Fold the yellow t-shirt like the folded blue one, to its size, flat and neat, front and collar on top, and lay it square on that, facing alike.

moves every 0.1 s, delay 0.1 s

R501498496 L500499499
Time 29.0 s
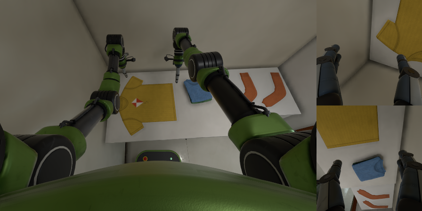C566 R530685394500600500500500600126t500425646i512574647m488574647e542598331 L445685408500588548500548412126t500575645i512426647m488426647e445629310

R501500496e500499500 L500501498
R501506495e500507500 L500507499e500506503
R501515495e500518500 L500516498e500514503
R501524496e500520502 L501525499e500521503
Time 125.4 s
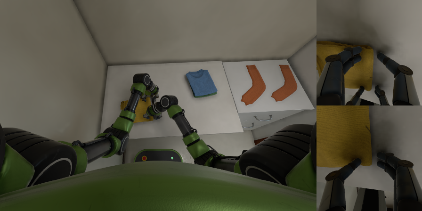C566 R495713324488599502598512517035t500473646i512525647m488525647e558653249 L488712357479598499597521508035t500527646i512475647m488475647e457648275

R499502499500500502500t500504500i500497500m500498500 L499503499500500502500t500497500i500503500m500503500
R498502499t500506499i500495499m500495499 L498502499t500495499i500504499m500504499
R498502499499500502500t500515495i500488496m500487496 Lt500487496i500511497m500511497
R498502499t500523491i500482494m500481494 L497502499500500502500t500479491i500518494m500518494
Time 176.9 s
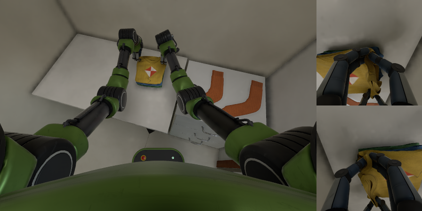C566 R512679408499600498482497402003t500487647i512507648m488507648e536627309 L469678415500600501531499595000t500507642i512492644m488492644e453628311

R499478492504499499500t500520492i500488494m500488494 L500478492504501499500
R499479493504499499500t500523489i500484492m500485492 L500480493503501499500
R500486495 L500486495503501499500
hold
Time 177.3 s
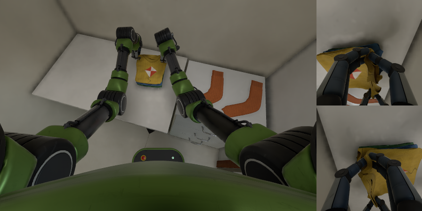C566 R511672406501600502483502401001t500489647i512507648m488507648e536630306 L469672413502600505531494595000t500507642i512492644m488492644e453631308

hold
hold
hold
L501505502498499500500
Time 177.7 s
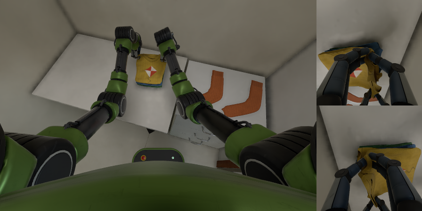C566 R511670406501600503483503401001t500489647i512507648m488507647e536631306 L469670412502600507532493594000t500507642i512492644m488492644e453632307

L501511504496499501500
L501517506495498502500
L501518506495499502500
L501513505496499501500
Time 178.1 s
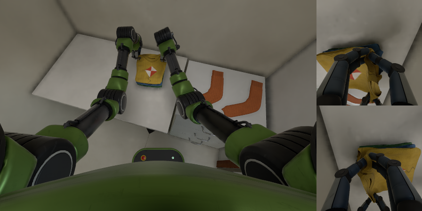C566 R511670406501600503483503401001t500489647i512507648m488507647e536631306 L469675414501600502531498595000t500507642i512492644m488492644e453629311

Lt500491496
L501502501t500495498i500505498m500505498
Lt500504502i500497501m500497501
Lt500510503i500492502m500493502
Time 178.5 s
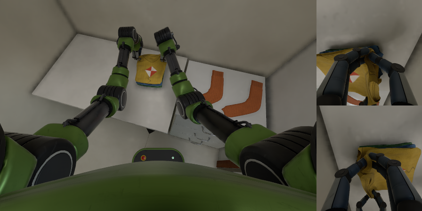C566 R511670406501600503483503401001t500489647i512507648m488507647e536631306 L469677415501600500530500595000t500507642i512492645m488492645e454627312

L500499500t500511503i500492502m500492502
hold
Lt500505501i500495501m500495501
Li500497500m500497500
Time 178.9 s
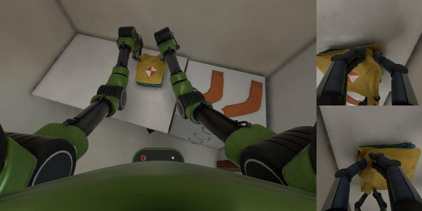C566 R511670406501600503483503401001t500489647i512507648m488507647e536631306 L469677415501600500530500595017t500518645i512484647m488484647e454627313

hold
L501499499
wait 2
L500499498t500498500i500501500m500501500
L500499497t500494498i500505499m500505499
L500500496t500495500i500505500m500505500
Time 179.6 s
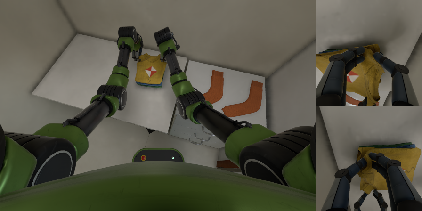C566 R511670406501600503483503401001t500489647i512507648m488507647e536631306 L469677415501600500530500595017t500517645i512483646m488483646e454627312

L500500495t500496500i500504500
L500500495t500497501i500504501m500504501
L500500496t500496500i500504500m500504500
Lt500496500i500505500m500505500
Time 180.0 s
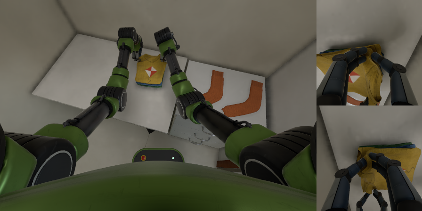C566 R511670406501600503483503401001t500489647i512507648m488507647e536631306 L469677414501600500530500595007t500512645i512488647m488488647e454628311

Lt500495500i500505500m500505500
Lt500496500i500505500m500505500
L500498498t500495500i500505500m500505500
L500494497501500500500t500495500i500505500m500506500
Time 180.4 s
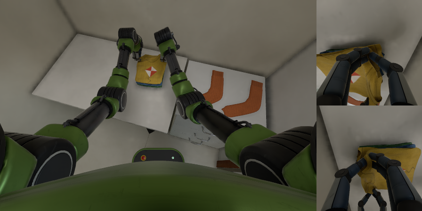C566 R511670406501600503483503401001t500489647i512507648m488507647e536631306 L469677414501600500530500595000t500507646i512494647m488493647e454628311

L500490496503501500500t500495500i500505500m500506500
L500486495504501499500t500497499i500502499m500503498
L500484494504501499500t500490496i500507497m500510496
L499483494504501499500t500483491i500512494m500515493
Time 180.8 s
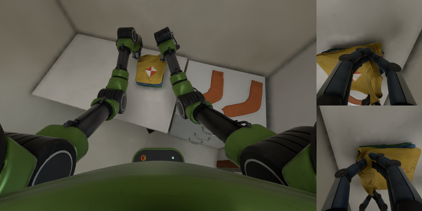C566 R511670406501600503483503401001t500489647i512507648m488507647e536631306 L469674413501600503531496595000t500507646i512497647m488493648e453630309

L499484494504501499500t500480489i500515493m500518491
L500489495
L500494497
Lm500518492
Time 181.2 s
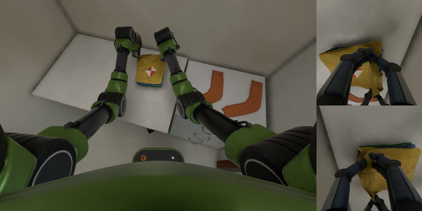C566 R511670406501600503483503401001t500489647i512507648m488507647e536631306 L469670412502600507532493595000t500506646i512500646m488494648e453632307

hold
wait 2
R500496497 L501495497
R500492495501500500500 L500490496
R499487492 L500485493501500499500
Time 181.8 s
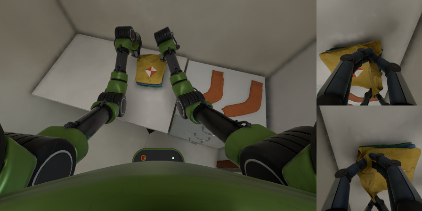C566 R511670406501600503483503401001t500489647i512507648m488507647e536631306 L469670412502600507532493595000t500506646i512500646m488494648e453632307

R499482489502499500500 L500480490502500499500
R499478485503499500500 L499475486
R498475482503499500500 L499472483502501499500
R498473478503499500500 L499470479503501499500
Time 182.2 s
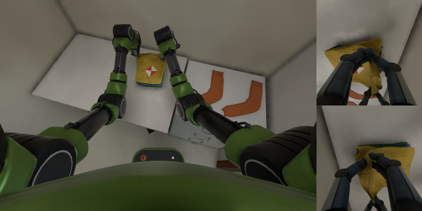C566 R511664402501600506484506401001t500489647i512507648m488507647e536633302 L469663409503600509532491594000t500506646i512500646m488494648e452634304

R497473476503499500500 L498470476503501499500
R498474473503499499500 L497472472
R498475470503499499500 L497473469502500499500
R497476468503499499500 L497475466503500499500
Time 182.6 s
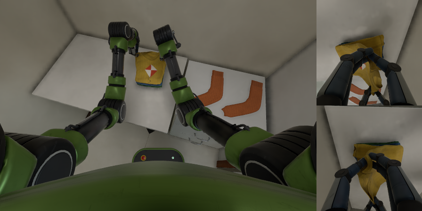C566 R510656395501600510485510402001t500489647i512507648m488507647e536637297 L468654402504599512533487594000t500506646i512500646m488494648e452638300

R497478466503499500500 L497477464503501499500
R497482466503499500500 L496481463503501499500
R497486464503499500500 L496485462502501499500
R497489464503499499500 L496489461502501499500
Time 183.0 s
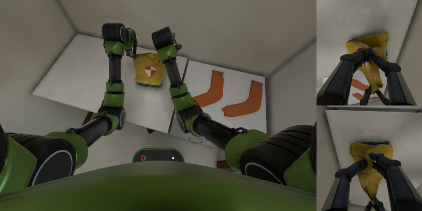C566 R509649385501599514486514402001t500489647i512507648m488507647e536641291 L467647391506599516533483593000t500506646i512500646m488494648e451643293

R497492463503499499500 L497491460502501499500
R496493462503499499500 L497493459503501499500
R497494461503499500500 L496494459
R496496461503499500500 L496496459503500499500
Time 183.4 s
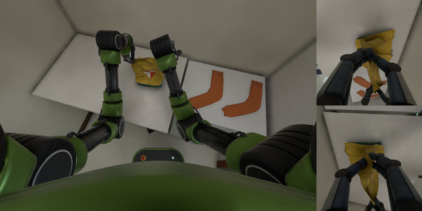C566 R508647375502599517487517402001t500489647i512507648m488507647e537645285 L466644380507598518534481592000t500506646i512500646m488494648e450646286

R497499461503499500500 L496498459502500499500
R496502461503499500500 L496502459502501499500
R497506462503499499500 L496506459503501499500
R497509462503499499500 L497510460503501499500
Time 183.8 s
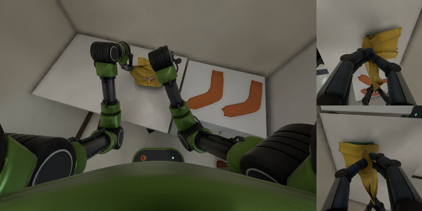C566 R507647363502598521489521403001t500489647i512507648m488507647e538649276 L464644367508597521534477591000t500506646i512500646m488494648e448651275

R497512463503499499500 L497512460503501499500
R497513464503498500500 L497514461502501499500
R497515465504498500500 L496516463503500499500
R497517466 L496519464503500499500
